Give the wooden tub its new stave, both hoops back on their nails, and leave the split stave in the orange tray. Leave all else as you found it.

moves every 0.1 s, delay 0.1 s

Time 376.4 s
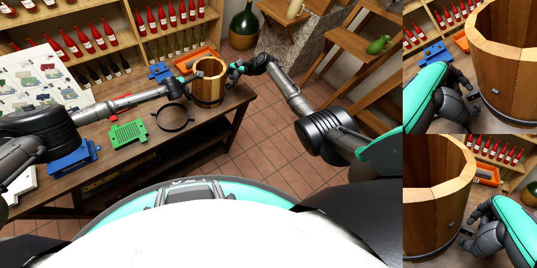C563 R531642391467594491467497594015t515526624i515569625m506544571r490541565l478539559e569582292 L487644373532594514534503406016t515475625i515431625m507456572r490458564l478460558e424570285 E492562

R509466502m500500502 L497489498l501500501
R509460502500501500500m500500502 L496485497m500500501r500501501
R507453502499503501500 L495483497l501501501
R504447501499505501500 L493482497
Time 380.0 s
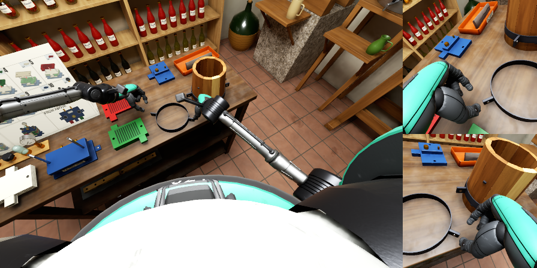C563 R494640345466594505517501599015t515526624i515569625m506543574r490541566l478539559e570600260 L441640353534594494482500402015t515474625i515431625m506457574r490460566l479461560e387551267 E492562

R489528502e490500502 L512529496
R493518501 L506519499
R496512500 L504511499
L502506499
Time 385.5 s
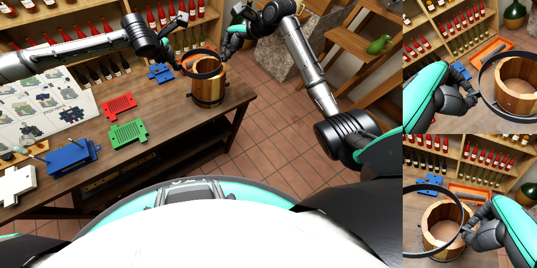C563 R522600381467594490471500596000t515538624i517553625m506545563r490543556l478541551e579580289 L481600366533594510529500404000t515459624i517443625m506455563r490458556l478458551e404546286 E492562

R514509519501497500500 L517510514
R505504508 L508505506500498500500
R501501502t506518493 L503501501
R499500499
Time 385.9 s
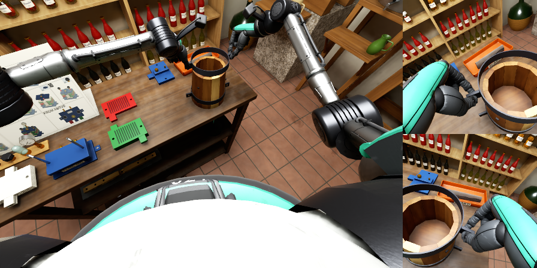C563 R529604390467594488466500594000t515538624i517553625m506545563r490543556l478541551e577576294 L488604373532594511534500406000t515459624i517443625m506455563r490458556l478458551e414549290 E492562

R499500499
hold
L501501500501501500500
R499501499
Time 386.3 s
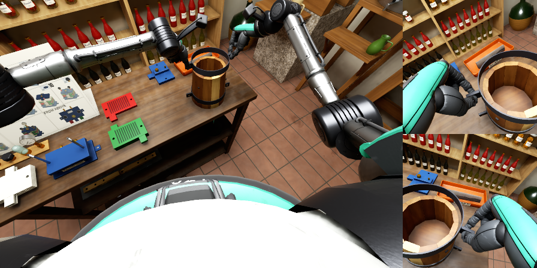C563 R529604390468594489466500594000t515538624i517553625m506545563r490543556l478541551e577577294 L488604373532594512535500406000t515459624i517443625m506455563r490458556l478458551e414549291 E492562

R499502499501500500500 L500503500502500500500
R498504499503500500500 L500505500502500500500
R498507500503500500500 L500509500503500500500e500502499
R498512499503500500500 L500513500
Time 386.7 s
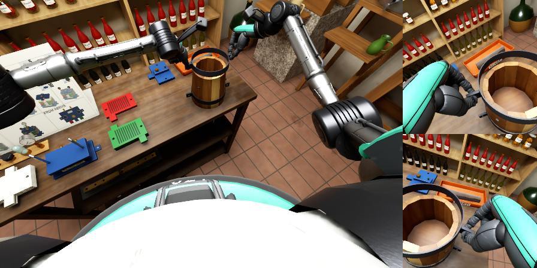C563 R529605390468594490466498594000t515538624i517553625m506545563r490543556l478541551e577577293 L488605374532594514534502406000t515459624i517443625m506455563r490458556l478458551e414550290 E492562

R499517499 L500519500502500500500
R499524499 L501525499
R499526499 L501526499
R499526499 L500525500
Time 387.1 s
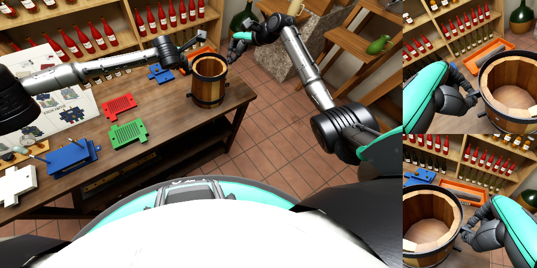C563 R529612391468594493466495594000t515538624i517553625m506545563r490543556l478541551e577579291 L488613374532593516534505406000t515459624i517443625m506455563r490458556l478458551e415553290 E492562

R498521499 L500520500
R498515499 L500515499t503484493r500499500
R499509499 L501509500
R499506499 L501506499
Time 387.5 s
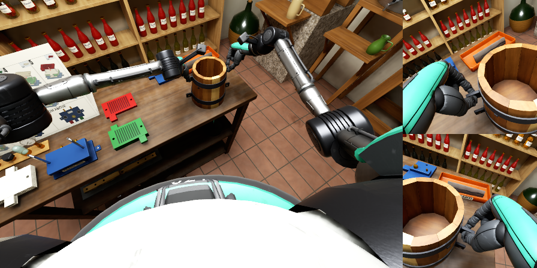C563 R529620391467594493466496594000t515538624i517553625m506545563r490543556l478541551e575581290 L488621374532593516534504406000t515459624i517443625m506455563r490458556l478458551e417557289 E492562

R499504499
hold
hold
hold
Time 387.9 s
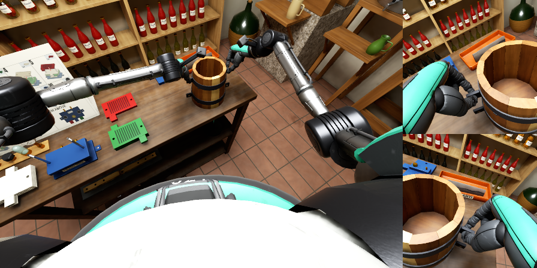C563 R529622391468594493466495594000t515538624i517553625m506545563r490543556l478541551e575581290 L488623374532593516534505406000t515459623i517443625m506455563r490457556l478458551e417558289 E492562

Rt503509497i501492497 L500501500t501492497i501509497
Rt500501500i500499500 Lt500499500i500501500e501497502
Rt500499500i500501500 Lt500501500i500499500
Rt500498500i500501500 Lt500501500i500498500
Rt500498500i500502500 Lt500502500i500498500
Rt501497500i500502500 L500500500t500503500i500498500
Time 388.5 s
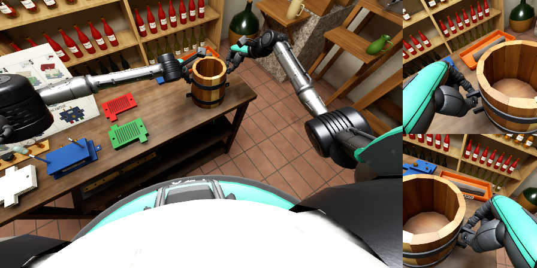C563 R529622391467594493466495594000t515536624i516555626m506545563r490543556l478541551e575581290 L488623374532593516534505406000t515460624i516441625m506455563r490457556l478458551e417557289 E492562

Rt500492500i499511499m500500502r500499504l500499503 Lt500511500i499492500m500501504r500502503l500501503
Rt500490500i499512500m500499507 Lt500512500i499492500r500503504
Rt500493500m500500505r500498507l501498506 Lm500501508r500501505l501502506
Rm500500503r500499504l501499504 Lt500505501r500501503l500501503
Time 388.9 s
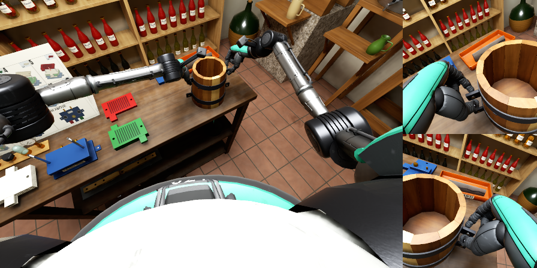C563 R528622391468594493466496594010t515529624i516563625m506544566r490542558l478541553e575582290 L488623374532593516534504406008t515469624i516435625m506456565r490459558l478459553e418557289 E492562

Rt500499500m500499504r500500502l500500502
Rr500500502l500500502 Lm500500502r500500502l500500502
R501498500m500499504l501499502 L499498499t500501500m500500502r500500502
R502494500r500500502l501499503 L498494499m500500502
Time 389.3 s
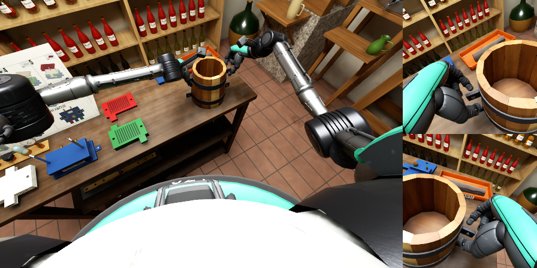C563 R529622391468594493466496594015t515526624i515568626m506543571r490541562l478540557e575582290 L488623374532593516534505406015t515474625i516432626m506457571r490460562l478460556e418557289 E492562

R504487501m500501502r500500502 L496487498m500500502r500500502l500500502
R507480501 L493479496m500500502r500500502
R510473501 L490472494
R511468501 L489467491r500500502l501500501
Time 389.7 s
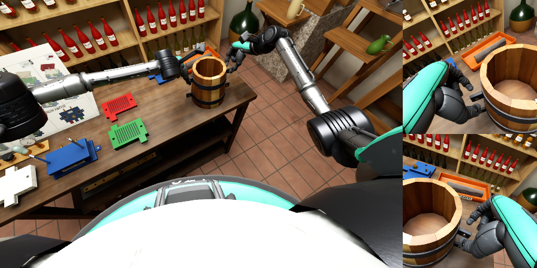C563 R530618391468594493466495594015t515525624i515568626m506543574r490541565l479539559e576581291 L487619373532593516534505406015t515475625i516432626m506457573r490460564l478460559e415555289 E492562

R514465498 L487465486e477483493
R519463493 L485463480e473480490
R521462489 L485463475e472481487
R522462488 L485464473e473483485
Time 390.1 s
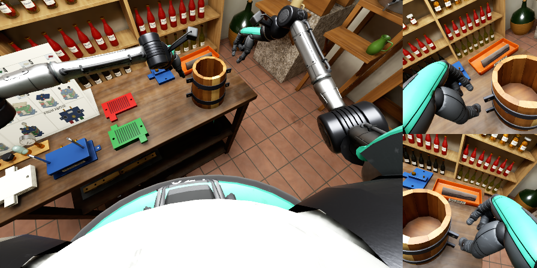C563 R536604390468594493466495594016t515525624i515568626m506544574r490541565l479539560e581578291 L481605368532593517535505406015t515475625i516432626m507457574r490460566l479460560e406549286 E492562

R518469489 L487470476e479486487
R513479492 L491480483
R507488496 L495489491
hold
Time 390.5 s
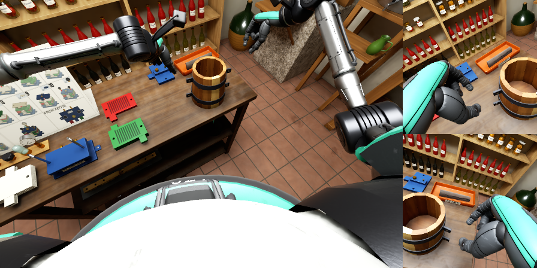C563 R543592386468594493466495594016t515525624i515568626m506544574r490541565l479539560e587575290 L476593359532593517534505406015t515475625i516432626m507457574r490460566l479460560e397543281 E492562

hold
hold
hold
L500499499
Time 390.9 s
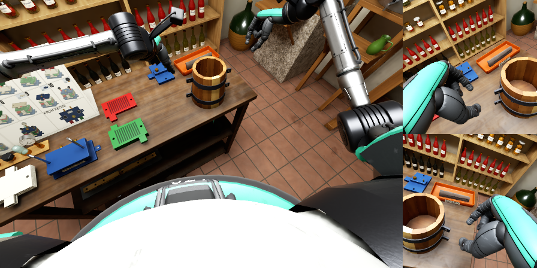C563 R544590385468594493466495594016t515525624i515568626m506544574r490541565l479539560e588575289 L476592358532593516534505406015t515475625i516432626m507457574r490460566l479460560e396543280 E492562

hold
hold
hold
hold
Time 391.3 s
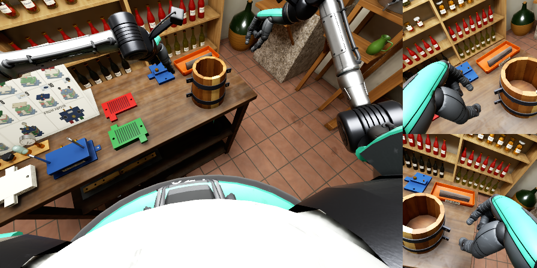C563 R544590385468594493466495594016t515525624i515568626m506544574r490541565l479539560e588575289 L476592358532593516534505406015t515475625i516432626m507457574r490460566l479460560e396543280 E492562

hold
hold
hold
hold
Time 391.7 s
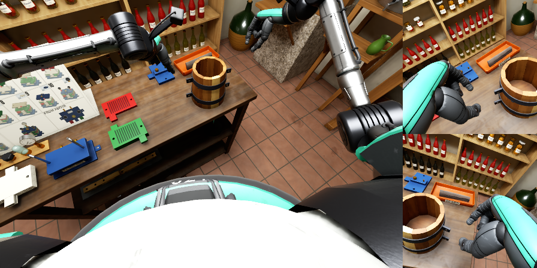C563 R544590385468594493466495594016t515525624i515568626m506544574r490541565l479539560e588575289 L475592358532593516534505406015t515475625i516432626m507457574r490460566l479460560e396543280 E492562

done
